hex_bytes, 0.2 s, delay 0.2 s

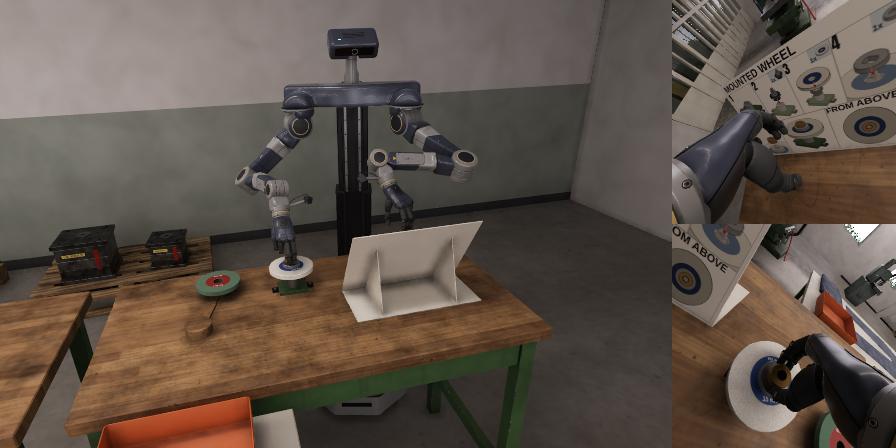R -177 660 1326, 0 100 1, 22 1 -98, 31, tips 15 24 124, 24 71 125, 6 70 125, -10 42 56, -22 42 51. L 193 581 1388, 0 100 0, -62 0 79, 66, tips 15 -6 124, 24 -87 125, 6 -87 125, -9 -40 66, -21 -39 59. Base. Camera 782, -1 38 93, 100 3 0

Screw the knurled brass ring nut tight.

7FC8047FE7FC801B50D488008008008008008008008008008008008008008008007FC7FC801800800800505800800800800800800800800800800800800800800800800800800
